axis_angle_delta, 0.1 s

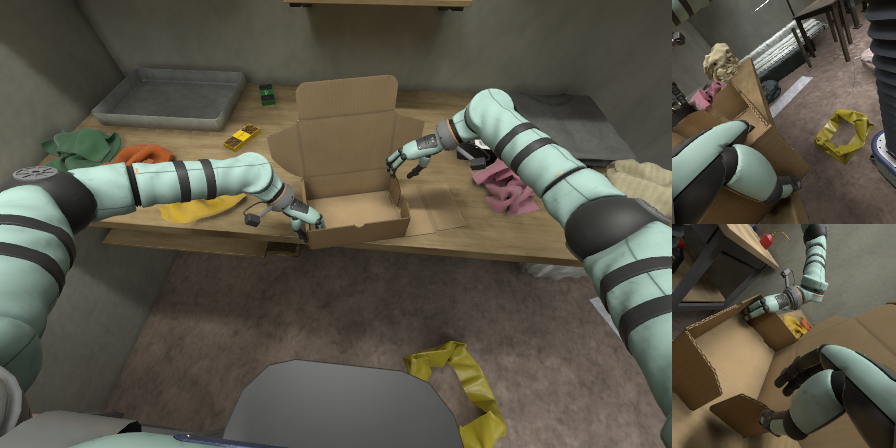R 599 -98 907, 7 20 -98, -14 97 19, 28, tips 13 19 104, 18 60 105, 3 60 105. L 452 110 818, -20 -2 -98, -11 99 0, 5, tips 12 -31 104, 18 -50 105, 4 -49 105. Base. Head 6 49. Camera 126 8 1372, 56 6 -83, 10 -100 -1

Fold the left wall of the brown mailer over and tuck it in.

right position: 0.1 0.0 -2.7; rotation: -0.95 -0.06 0.30 0.5; gripper: 2.9; thumb: 0.0 0.0 0.0; index: 0.0 -0.1 0.0
left position: -0.1 0.0 -0.4; rotation: -0.44 0.90 0.03 0.4; gripper: 0.0; thumb: -0.1 -0.9 -0.3; index: 0.0 0.4 -0.1; middle: 0.0 0.1 -0.1
base: 0.0 0.0 0.0
head: 0.1 -0.1
